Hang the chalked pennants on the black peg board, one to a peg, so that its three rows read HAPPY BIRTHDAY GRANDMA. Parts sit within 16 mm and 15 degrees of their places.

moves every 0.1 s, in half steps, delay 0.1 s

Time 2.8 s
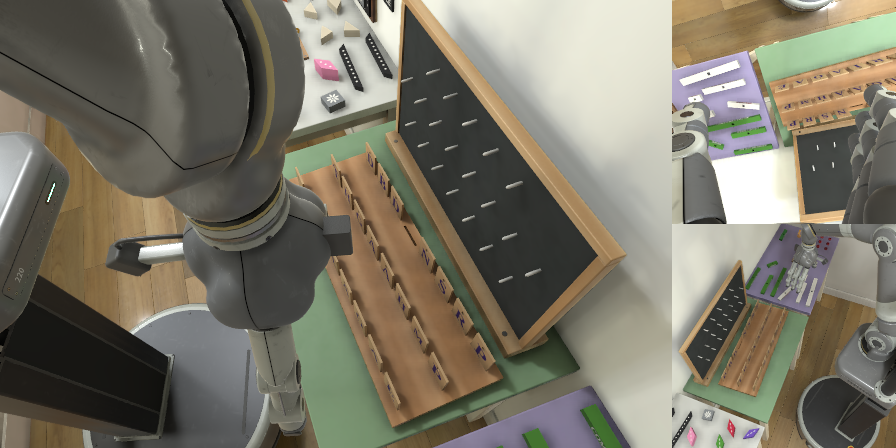C559 R481599288500600500496500600152t500408676i530590678m500590678r470590678e396486313

hold
Ri500503499r500503499
Ri500513494r500513494
Ri500520490r500520490
Ri500528483r500528483
Ri500522485r500522485
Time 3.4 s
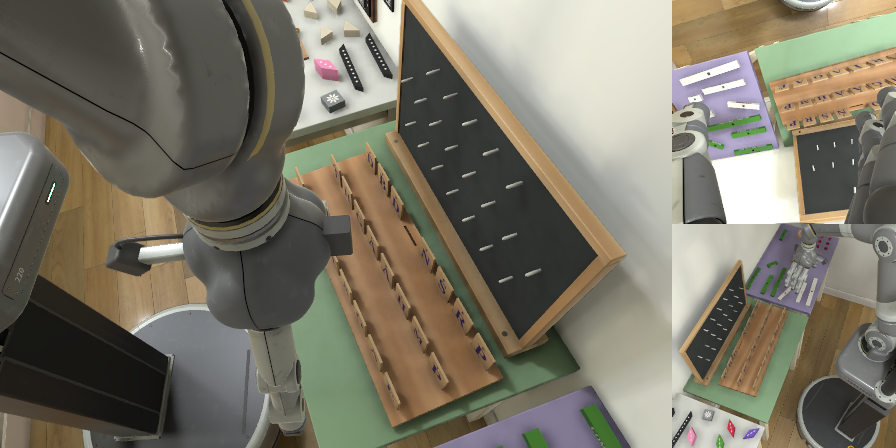C559 R481599288500600500496500600152t500408676i530605671m500590678r470605671e396486313

Ri500512491r500512491
Ri500506494r500506494
hold
Rt500501500m500499500
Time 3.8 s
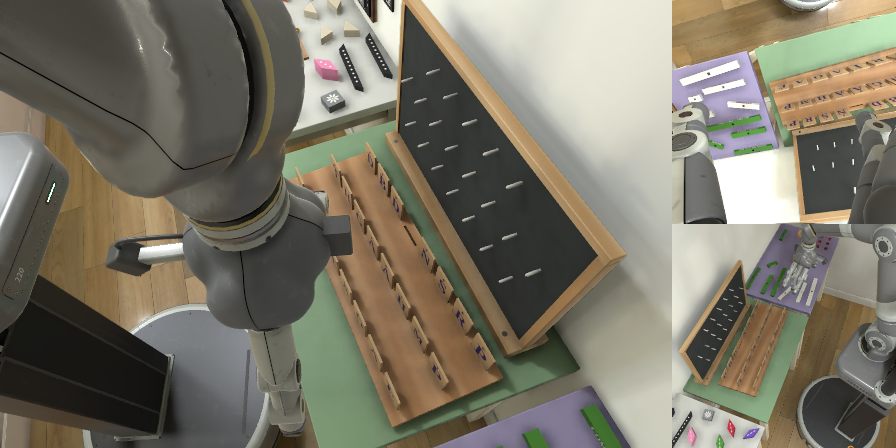C559 R481599288500600500496500600152t500407676i530622660m500590678r470622660e396486313

R500498500t500509500m500491500
R500494500t500512500m500488500
R500492500t500511500m500489500
Rt500509499m500490499
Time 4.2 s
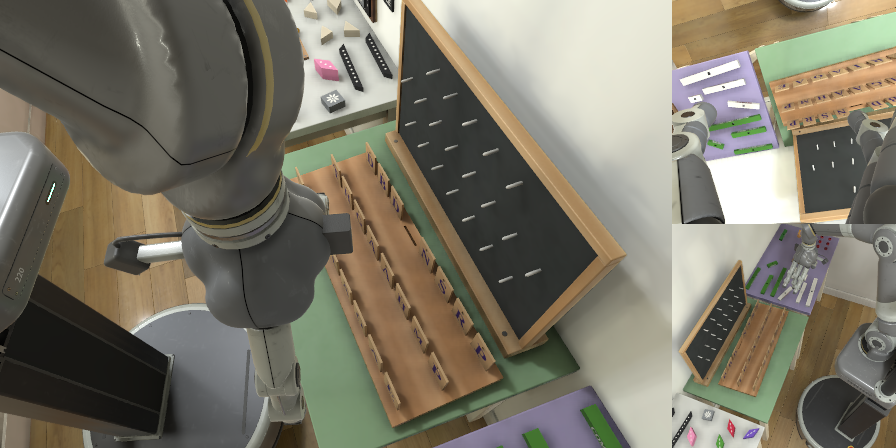C559 R481598288500600500496500600137t500418676i530619662m500578679r470619662e396486313

Rt500507499m500489499
Rt500507499m500489499
Rt500507500m500488500
Rt500507500m500487500
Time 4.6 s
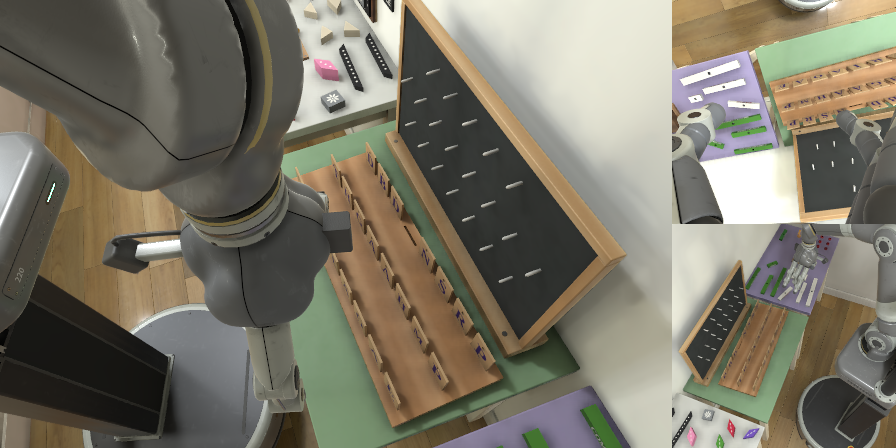C559 R481598288500600500496500600115t500427676i530619662m500565678r470619662e396486313

Rt500508500m500487500
Rt500509500m500488500 B496500497
Rt500509500m500488500 B486500489
Rt500509500m500488500 B478500481
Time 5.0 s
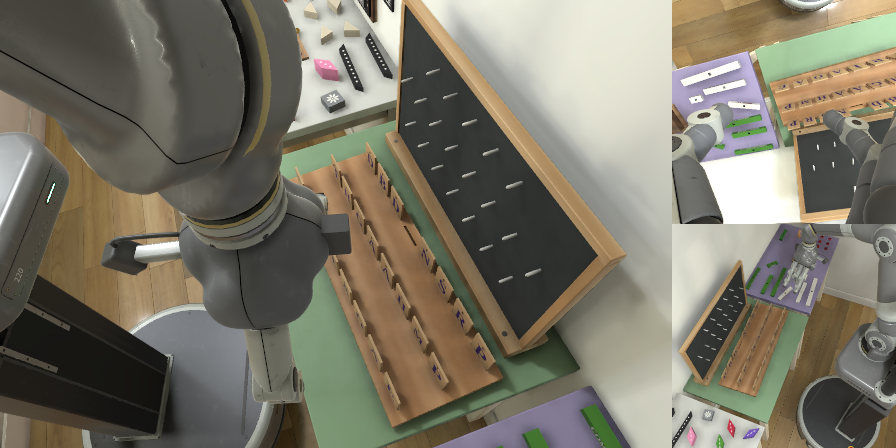C559 R479599286500600500498500600091t500435676i530619662m500550678r470619662e393486312

Rt500509500m500488500 B478500481
Rt500510500m500488500
Rt500510500m500488500
Rt500510500m500489500
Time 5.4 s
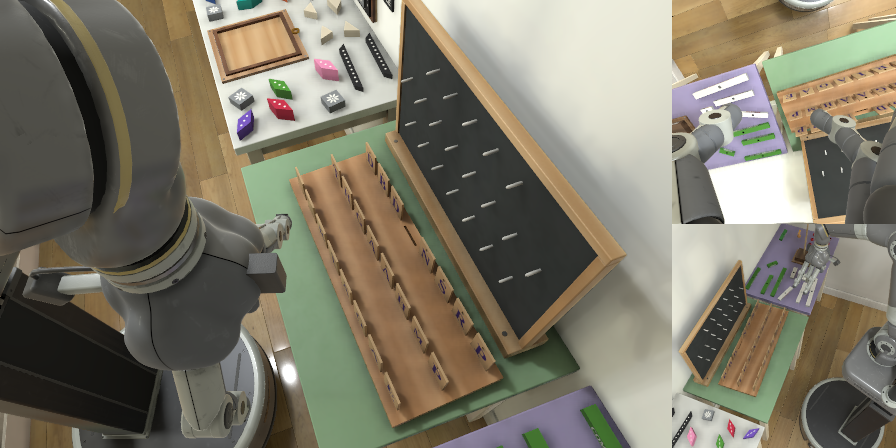C559 R470598281501600500501500600070t500444676i530619662m500537678r470619662e387486311

Rt500511500m500495500
Rt500512500m500496500
Rt500512500
Rt500512500
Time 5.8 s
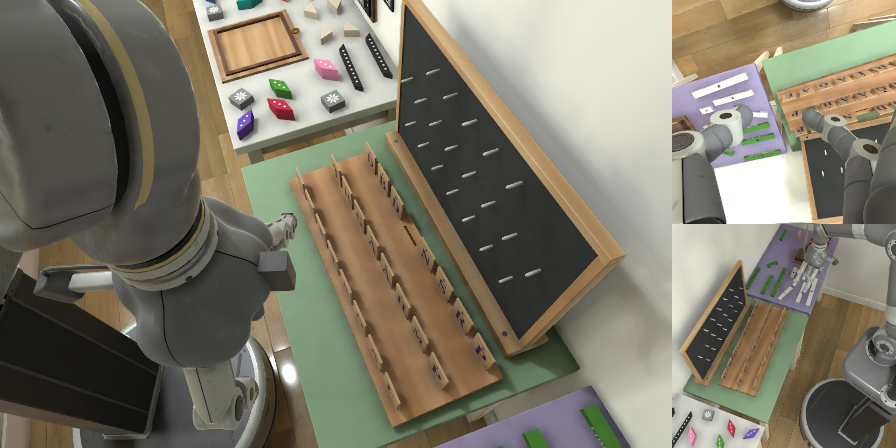C559 R471598282500600500501500600048t500458676i530619662m500529678r470619662e388486311

Rm500500501
Rt500506499i500504496m500490498r500504496
Rt500503500i500506495m500499500r500506495
Rt500506499i500505496m500493498r500505496
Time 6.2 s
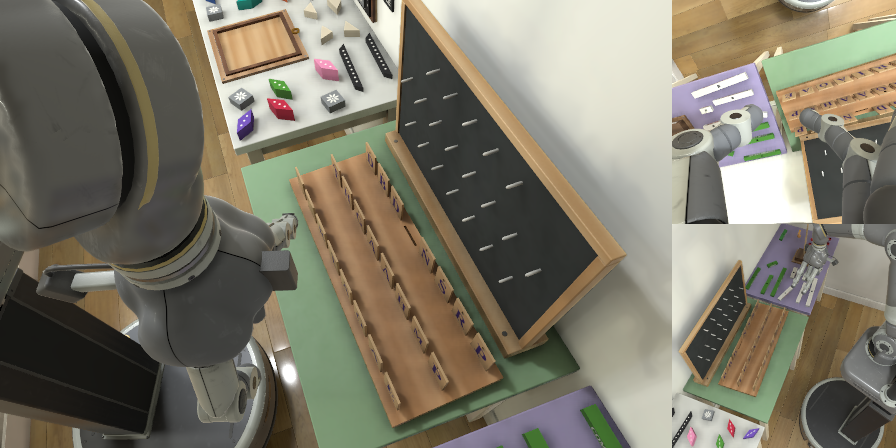C559 R472598282500600500501500600036t500466676i530619662m500525677r470619662e388486311

Rt500504500i500504497m500504501r500504497
R498502502i500503497m500504501r500503497
R496504502500500502500
R496504504
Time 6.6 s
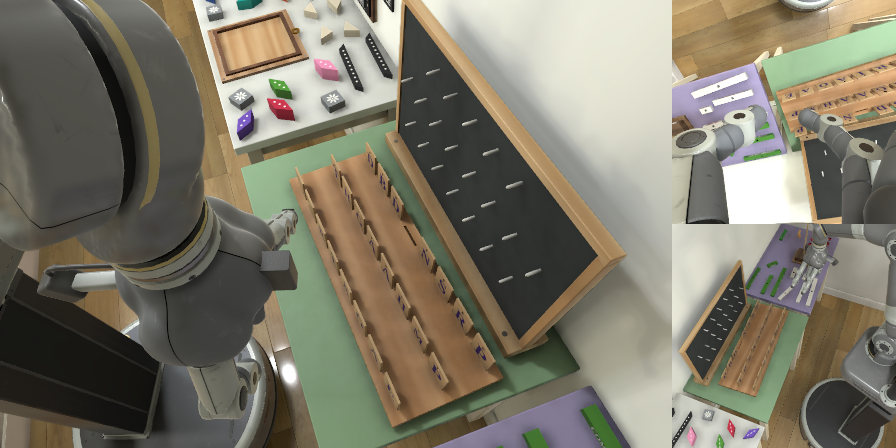C559 R471599282499600500501500600034t500470676i530622659m500527678r470622659e388486311

R496506506498498504500i500504497r500504497
R492508508498498506500e504502494
R492510510498498506500i500502498r500502498e502502490
R490512508498498506500e502502494
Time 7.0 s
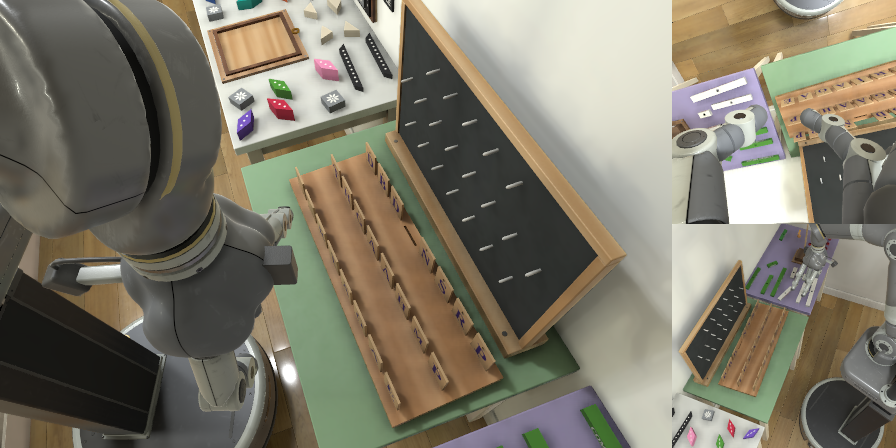C559 R470600284496600499500501600035t500470676i530625657m500528678r470625657e388486310

R490512510498498506500e504502496
R488512512498498506500e504500494
R488512514498498508500e506500492
R486514512498496508500e506502490
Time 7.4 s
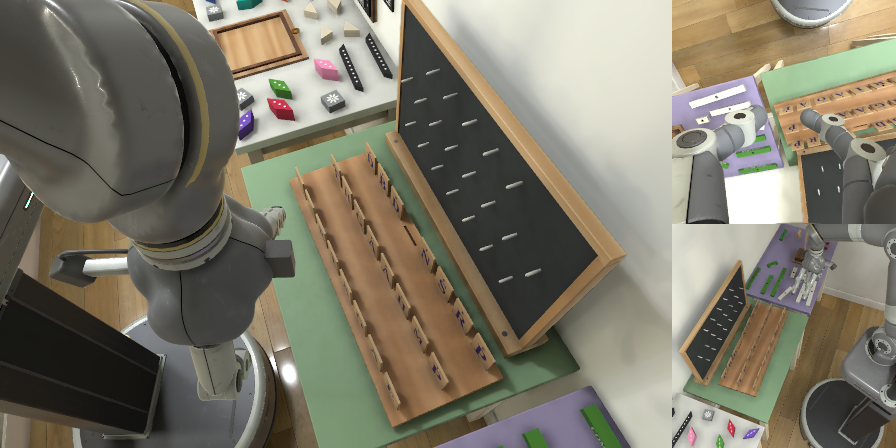C559 R467603286492600497498503600035t500470676i530625657m500528678r470625657e389486309

R486514514498496508500e504504490
R484514516496496508500e504504490
R484512514496496508500e506502490
R484512514496496508500e506502488
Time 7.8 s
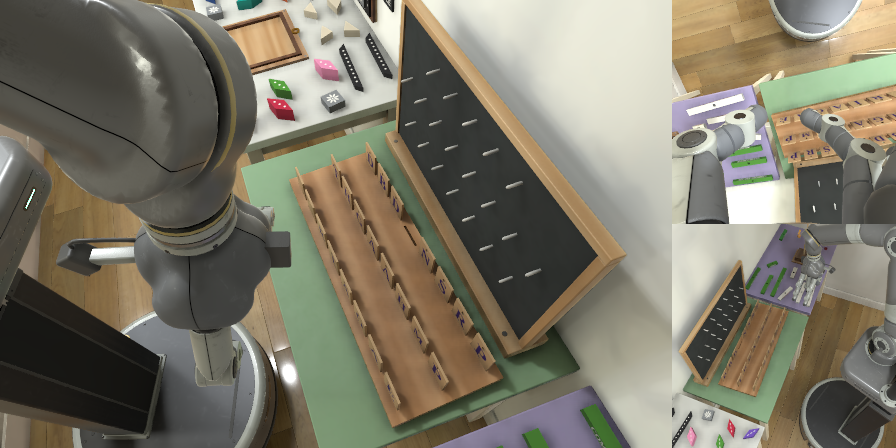C559 R464606289486599494495505600035t500470676i530625657m500528678r470625657e390487307

R486512514494496508500e504504486
R486510516494494508500e504504486
R486508516494494506500e504502486
R486508516494494506500e502502484
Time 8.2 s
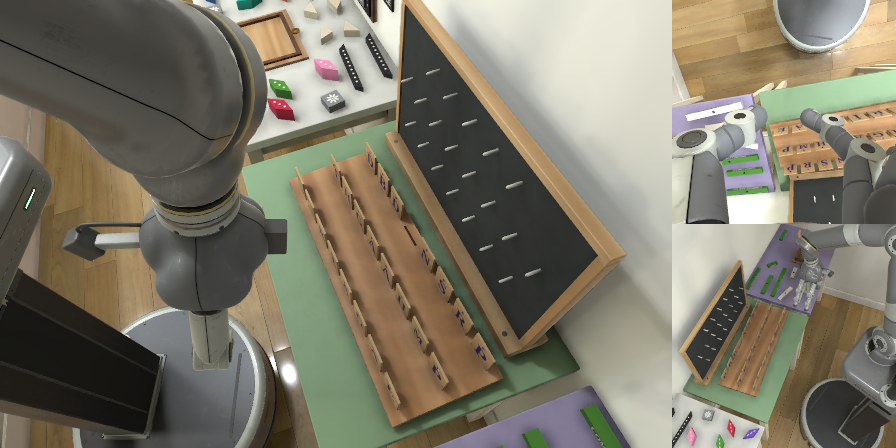C559 R461608292481597489490509599035t500470676i530625657m500528678r470625657e391487304

R486506516494494506500e502504482
R490504516494494504500e502504482
R492504516494494502500e502504482
R492504520492494502500e504504480
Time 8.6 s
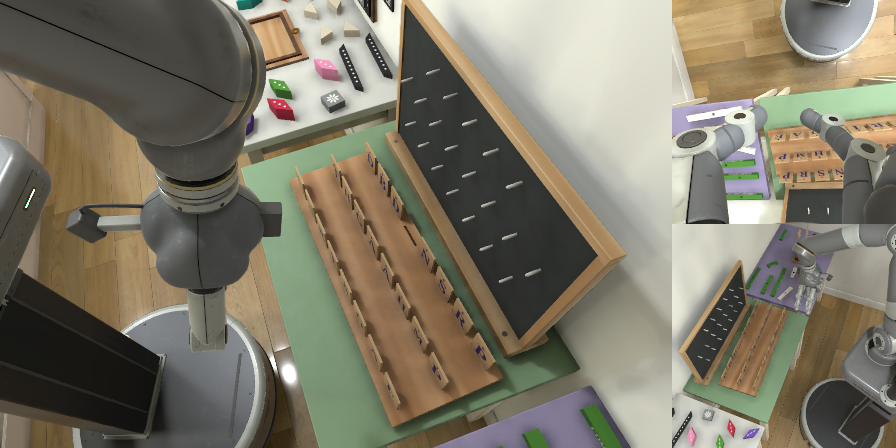C559 R458610296478596483485514598035t500470676i530625657m500528678r470625657e391488300

R496502524492494502500e504506478
R500500526494496500500e504508476
R502500528496496498500e504508474
R504498532496496496500e506508472
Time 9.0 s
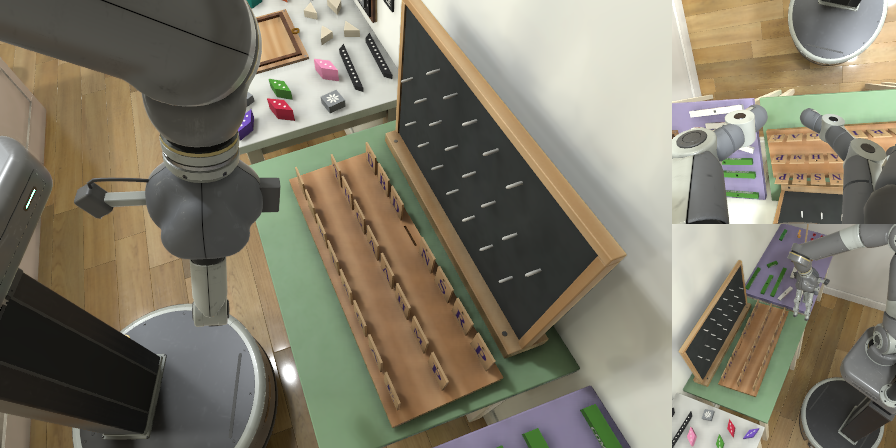C559 R457610302479595477481519596035t500470676i530625657m500528678r470625657e392490295

R506496534496496492500e506508468
R508494536498496492500e504510466
R506492538500496492500e504512466
R506490540500496490500e506514464
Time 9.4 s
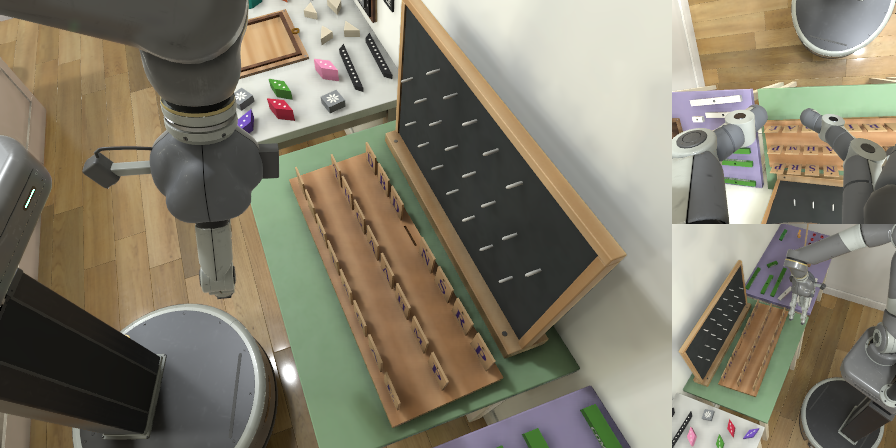C559 R459608309486596474480522595035t500470676i530625657m500528678r470625657e394492288

R506492542502494490500e508518458
R504492542504492490500e510522454
R502494544506492488500e512528450
R498494548506490488500e514532448
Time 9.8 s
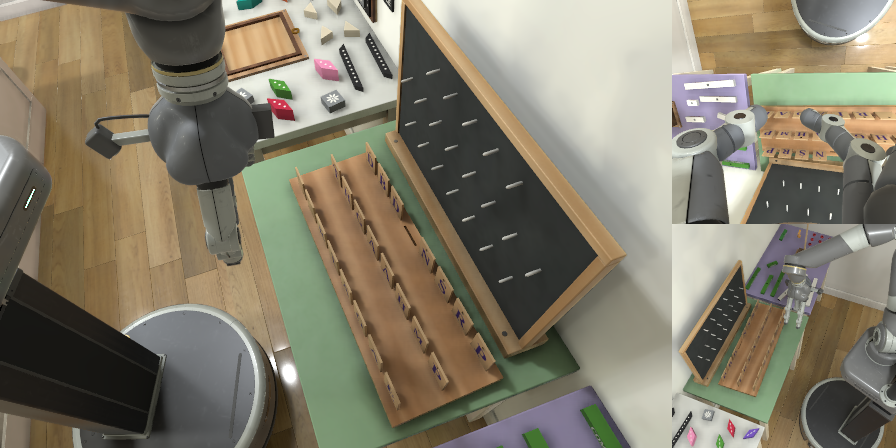C559 R460607319495597476477522595035t500470676i530625657m500528678r470625657e396497278

R498492548508488488500e516536446
R498488546510488488500e514538446
R498486542512490486500e512538450
R498484538512490486500e512540450
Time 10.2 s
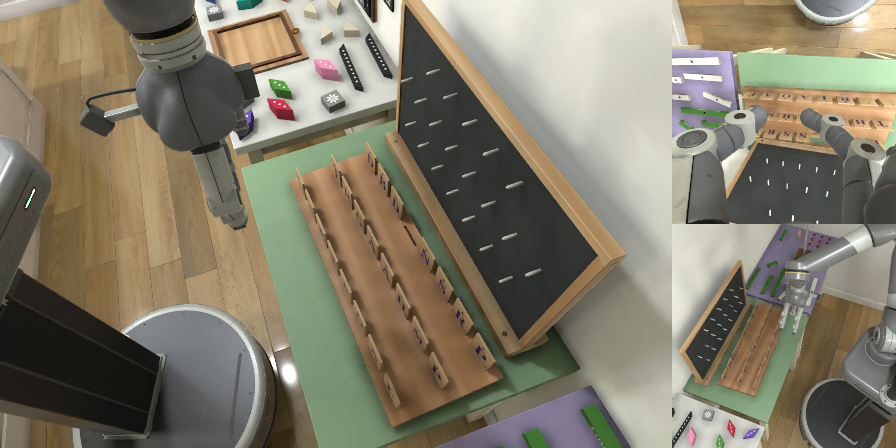C559 R460604328505598482471519594035t500470676i530625657m500528678r470625657e398503269

R498480538512492486500e514542454
R500478534512494486500e510542456
R502474530512494484500e508540460
R502472526512494484500e506538462
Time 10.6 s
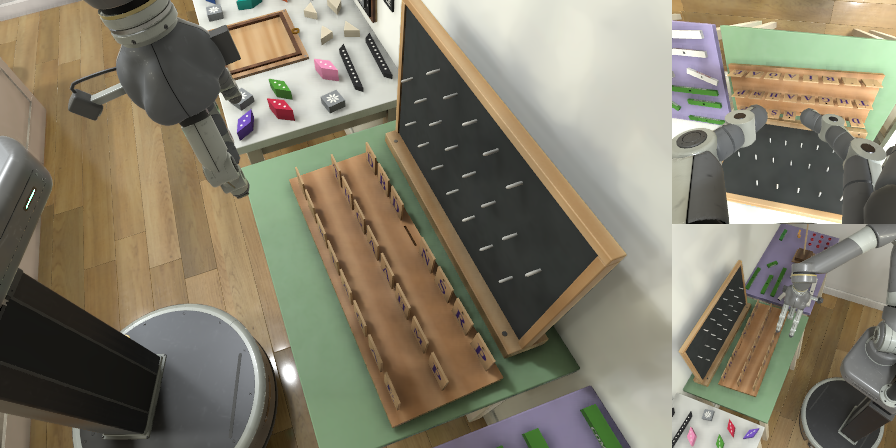C559 R460599337519598492467513594035t500470676i530625657m500528678r470625657e401513257

R502470524514496484500e504536464
R502470520514498486500e504538468
R504468518512498486500e502536470
R504468514512498486500e500532474
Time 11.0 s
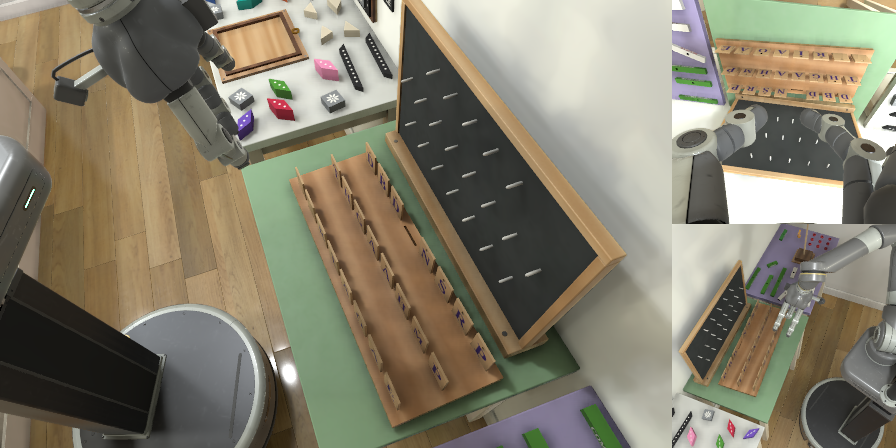C559 R461593342529596501467509594035t500470676i530625657m500528678r470625657e402519251

R502468512510500486500e500528476
R502470510510500486500e500528478
R504474508510502488500e500526480
R502476504508502490500e500522484
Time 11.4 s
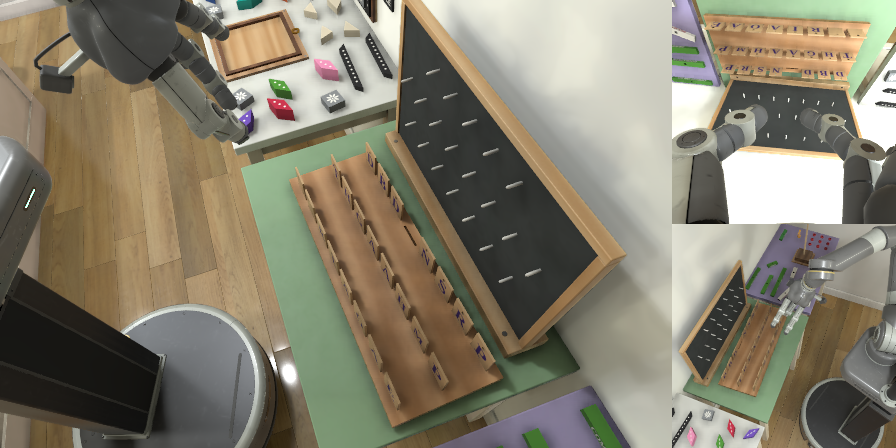C559 R462585345540591510468504595035t500470676i530625657m500528678r470625657e402527245

R502478504508500492500e498520486
R502480504506500492500e498516488
R502484502504502494500e500512490
R500488502504500496500
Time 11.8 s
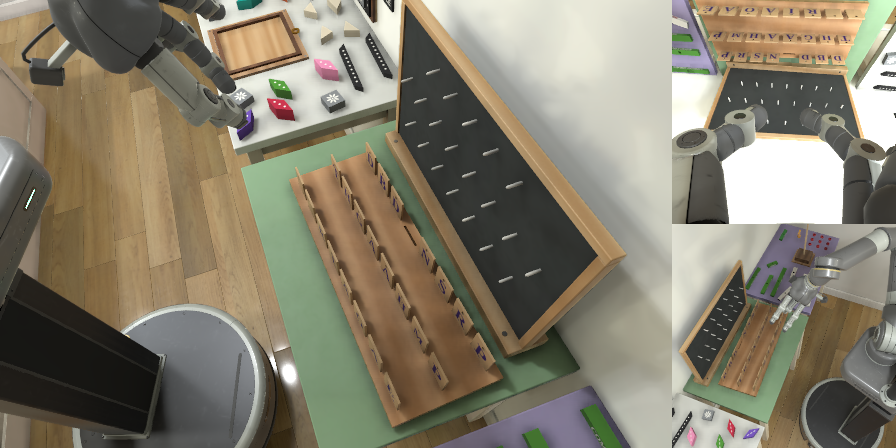C559 R462581345544589514468501595035t500470676i530625657m500528678r470625657e401530243

R500494500504500498500
hold
R500498500
hold
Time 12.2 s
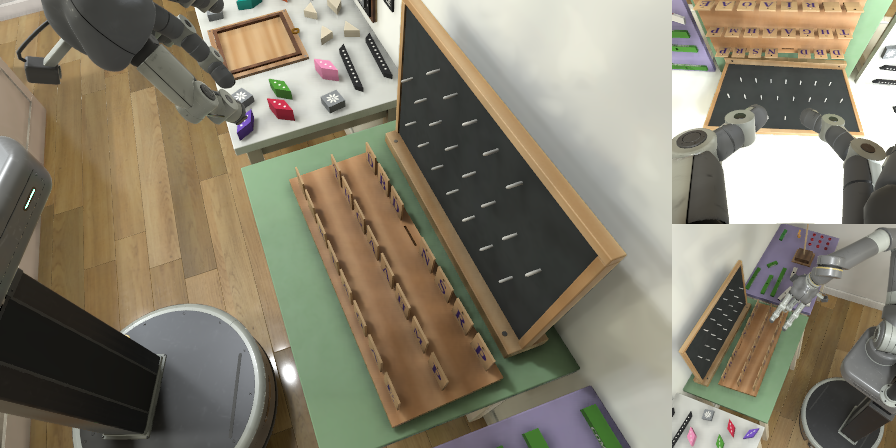C559 R462580345546588516468500595035t500470676i530625657m500528678r470625657e401532241

hold
hold
R500502500
R500508500e502508500
R500516500e502518500
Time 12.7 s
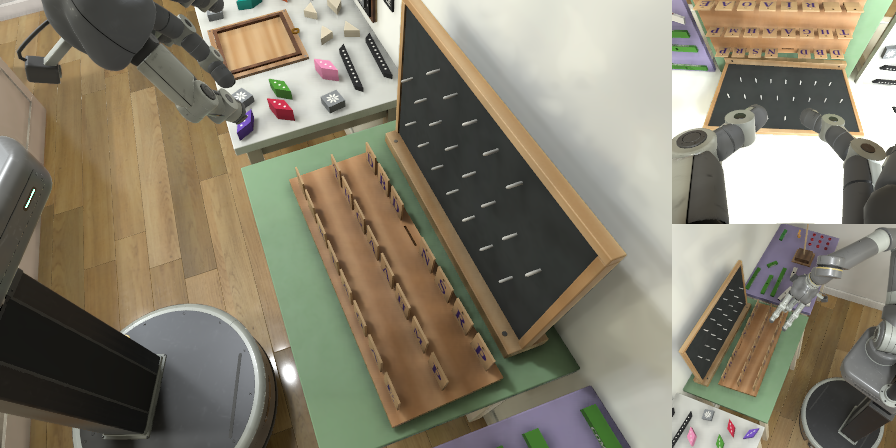C559 R462580345546588516468500595035t500470676i530625657m500528678r470625657e401532241

R500526500e500526500
R500534500e500534500
R500542500e500540500
R500550500e500544500
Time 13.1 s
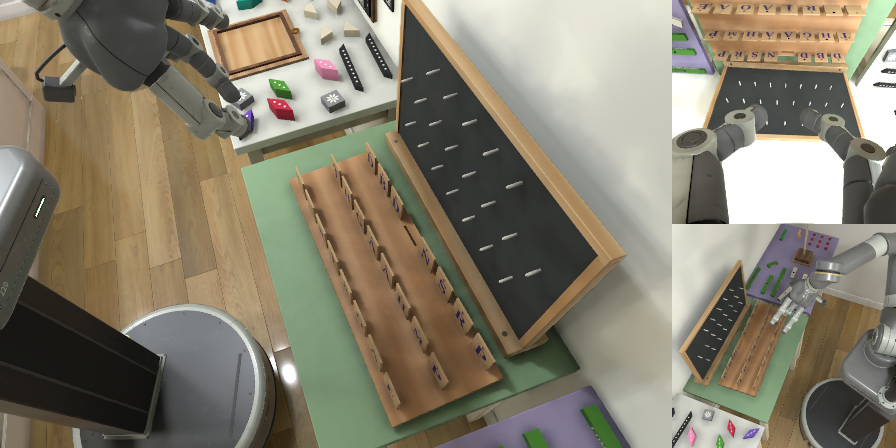C559 R462588345546588516468500595035t500470676i530625657m500528678r470625657e401540241

R500548500e500544500
R500544500e500544500
R500544500e500544500
R500544500e500544500
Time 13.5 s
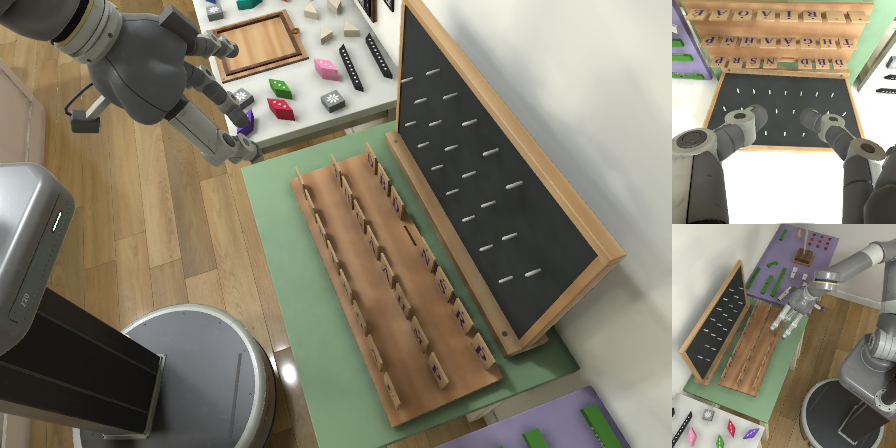C559 R463599345546588516468500595035t500470676i530625657m500528678r470625657e401550241

R500542500e500542500
R500542500e500542500
R500544500e500542500
R500540500e500542500
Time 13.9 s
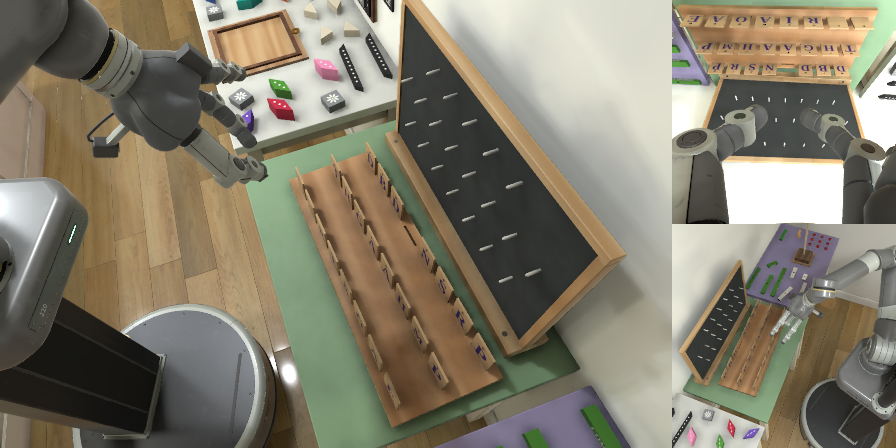C559 R463608345546588516468500595035t500470676i530625657m500528678r470625657e401559241

R500540500e500542500
R498542500e500542500
R500540500e500540500
R500538500e500540500
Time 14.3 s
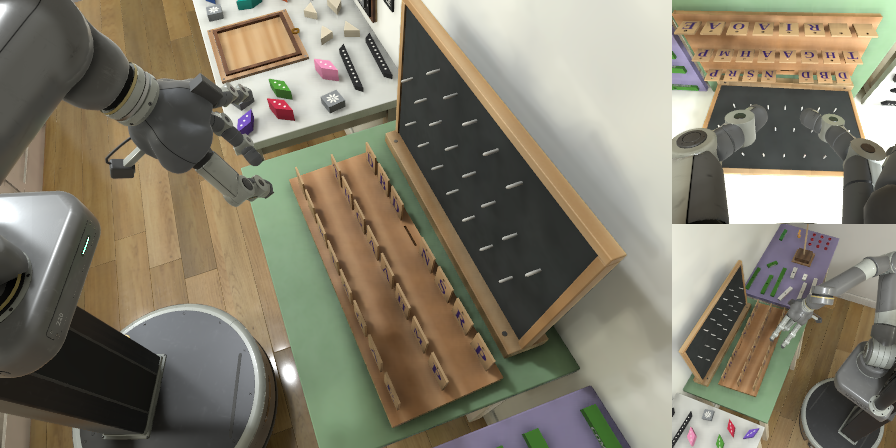C559 R462616345546588516468500595035t500470676i530625657m500528678r470625657e401566241

R500540500e500540500
R500540500e500540500
R500538500e500540500
R500540500e500540500
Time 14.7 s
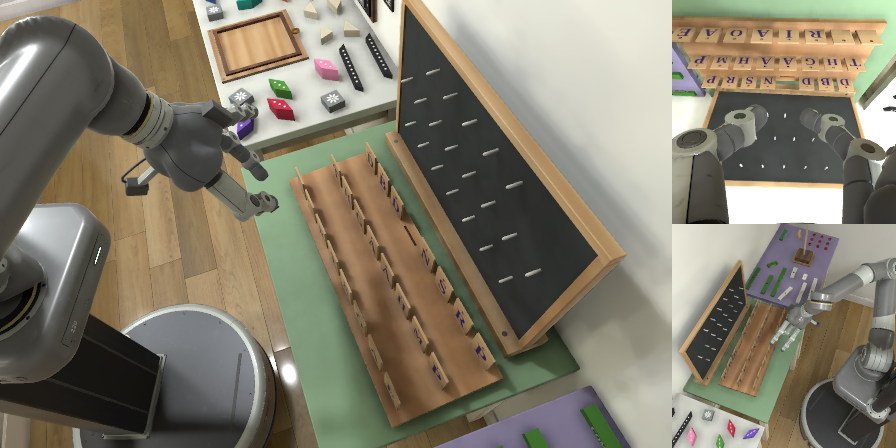C559 R463626345546588516468500595035t500470676i530625657m500528678r470625657e402577241

R500540500e500540500
R500538500e500540500
R500538500e500540500
R500538500e500540500
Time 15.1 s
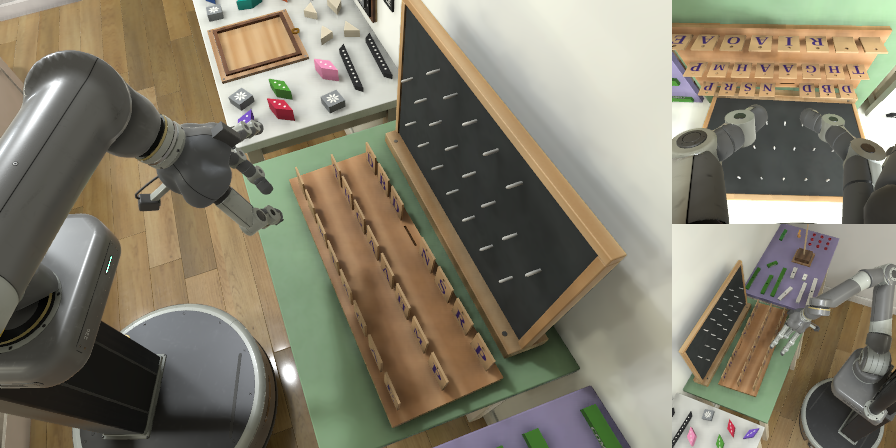C559 R463634345546588516468500595035t500470676i530625657m500528678r470625657e402584241

R500532500e498538502
R500520500e498528502
R498510500e500514500
hold
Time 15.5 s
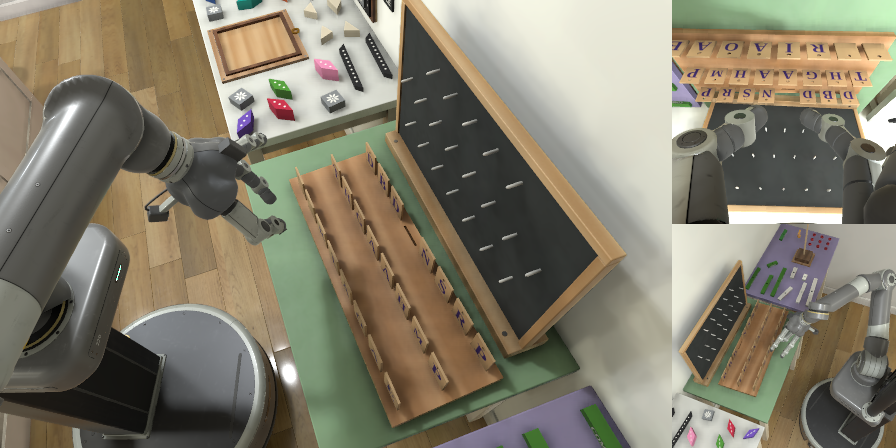C559 R463640345546588515468500595035t500470676i530625657m500528678r470625657e401592241

R500502500
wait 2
R500502500
R500508500e500508500
R500520500e498520500
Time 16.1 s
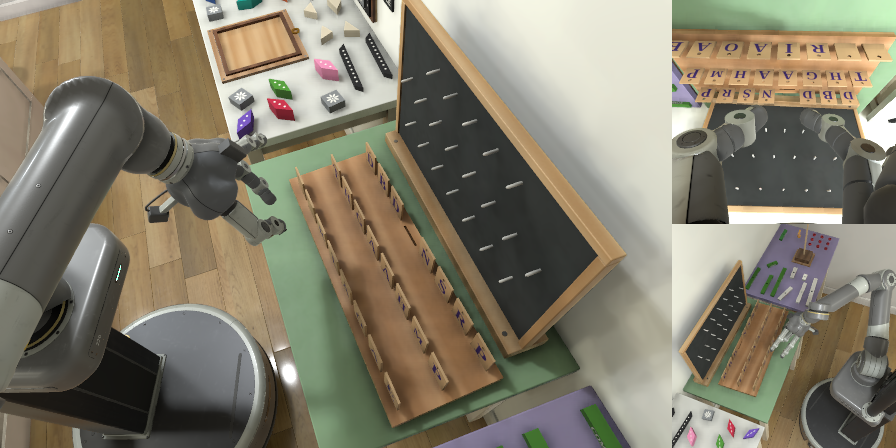C559 R462640345546588516468500595035t500470676i530625657m500528678r470625657e401593241

R500534500e498534500
R500544500e500542500
R500554500e502546498
R500550500e502544498
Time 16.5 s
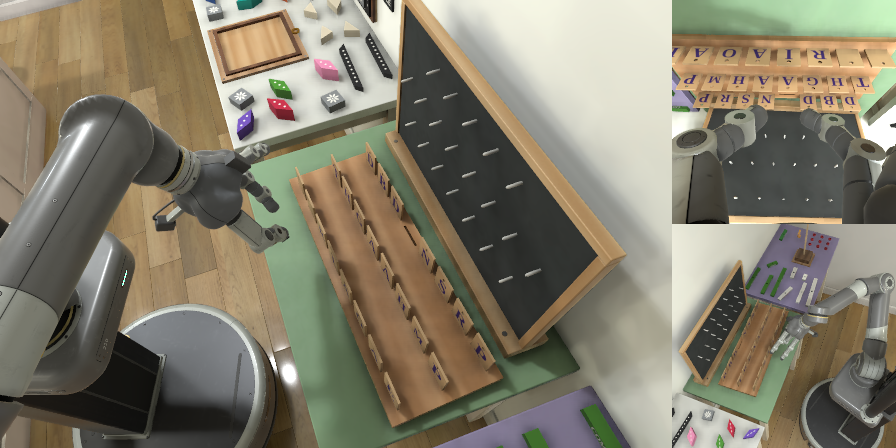C559 R462648345546588516468500595035t500470676i530625657m500528678r470625657e401601241

R500542500e500540500
R500538500e500540500
R500538500e500540500
R500538500e500540500
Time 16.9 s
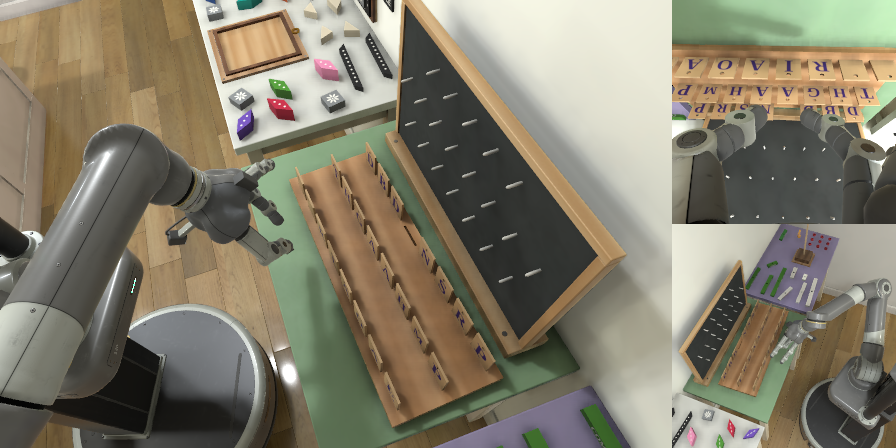C559 R463658345546588516468500595035t500470676i530625657m500528678r470625657e402610241

R500540500e500540500
R500540500e500540500
R500538500e500540500
R500536500e498540500
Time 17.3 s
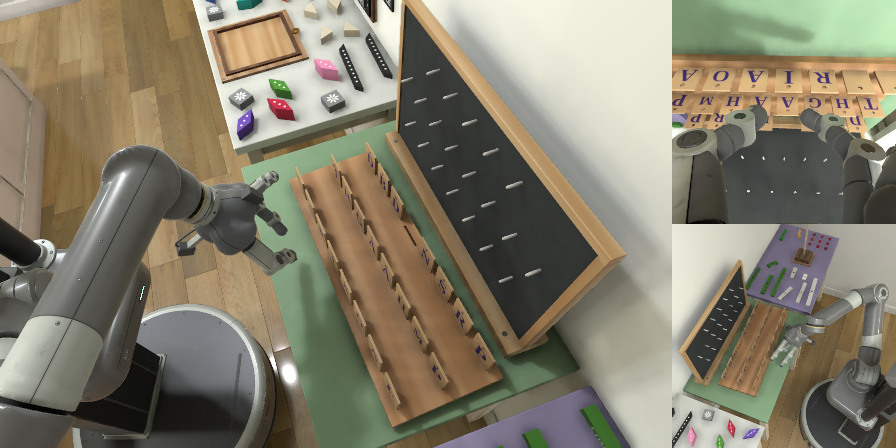C559 R463667345546588516468500595035t500470676i530625657m500528678r470625657e402619241

R500530500e498538502
R500518500e500526502
hold
hold
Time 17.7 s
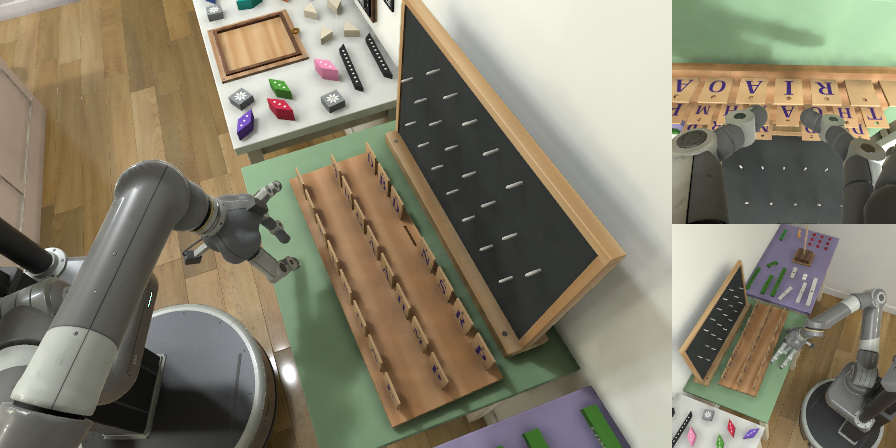C559 R463672345546588515468500595035t500470676i530625657m500528678r470625657e401625241

R502502514500500498500t500498500m500502500
R506504530500500496500
R512504550502498492500
R518504566504498490500
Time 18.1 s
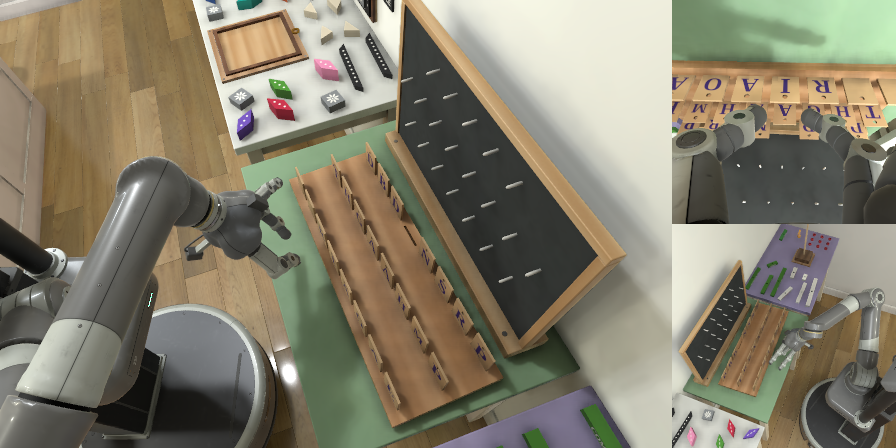C559 R464673350548587516468500595038t500469676i530625657m500529678r470625657e406623246

R522506582504498490500e558484556
R522508594504496488500e562484566
R524506598504496486500e558482572
R522504596506496486500e552484574
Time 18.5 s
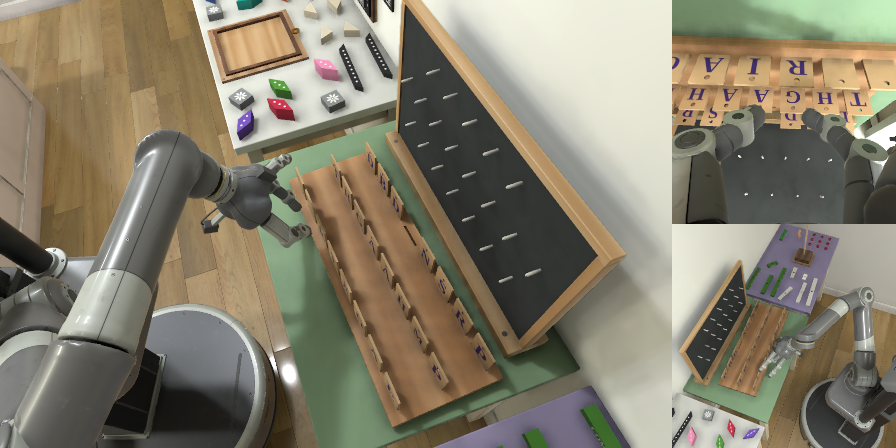C559 R468674366553583518467500594038t500468676i530625657m500530678r470625657e415619256

R520506588506496488500e544486568
R518506574504498490500e536490560
R514504554504498492500e526496546
R510502538504498494500e516498528
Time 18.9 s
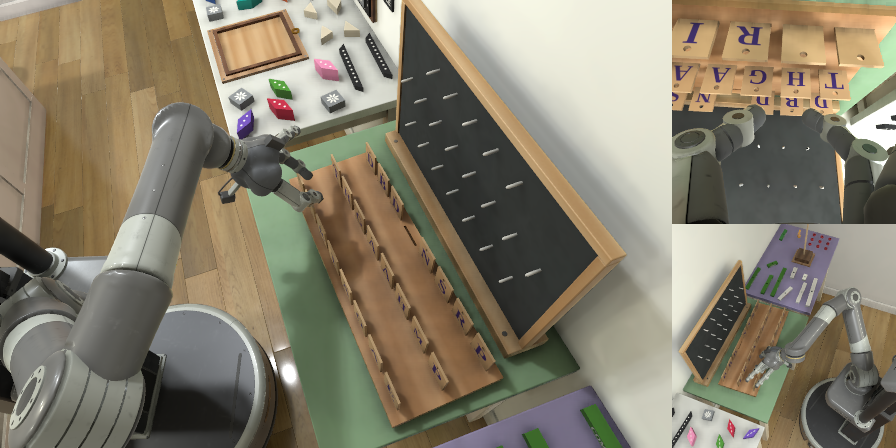C559 R473675387560577522465501594038t500468676i530625657m500530678r470625657e426615274

R504500516502498496500e508500512
R500500506
R500500500
hold
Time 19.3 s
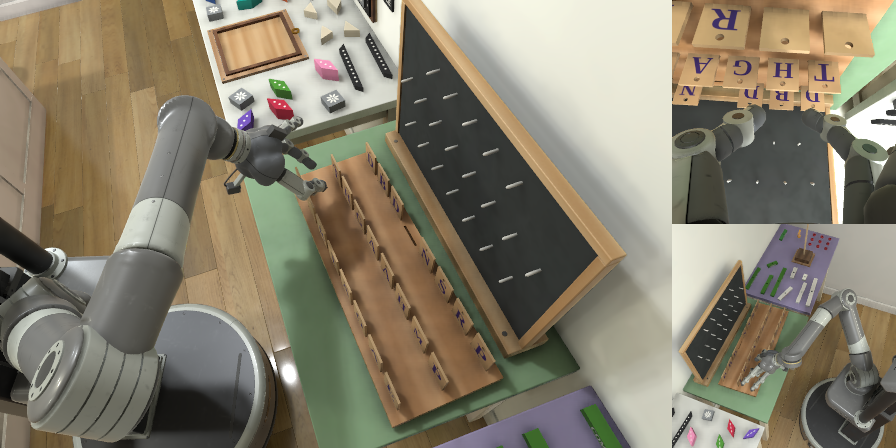C559 R474675390562575523464500593038t500468676i530625657m500530678r470625657e427615276

R502502500
R508512502
R516526506
R524542508
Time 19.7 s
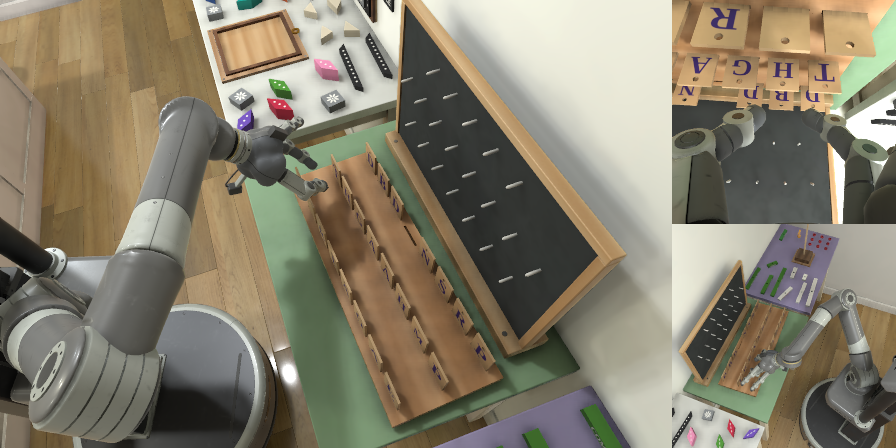C559 R475677391562575523464500593038t500468676i530625657m500530678r470625657e428616277

R528550510
R526544510e524526512
R520532508
R510518504
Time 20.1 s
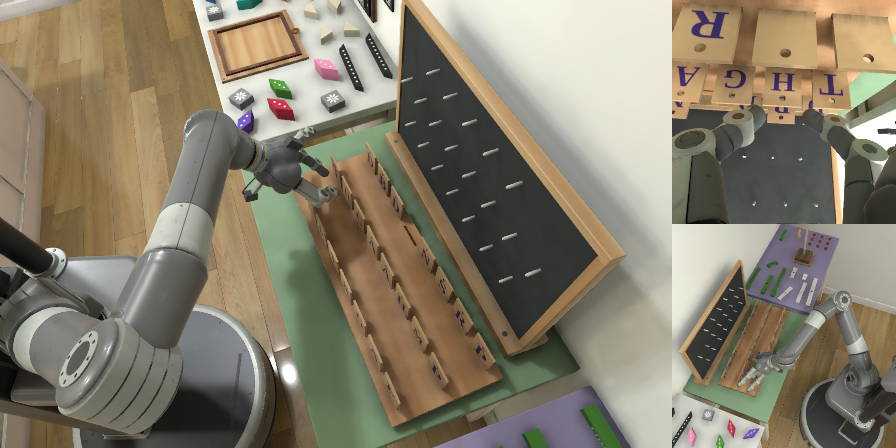C559 R481686393562575523464500593038t500468676i530625657m500530678r470625657e433621280

hold
hold
hold
R506510502
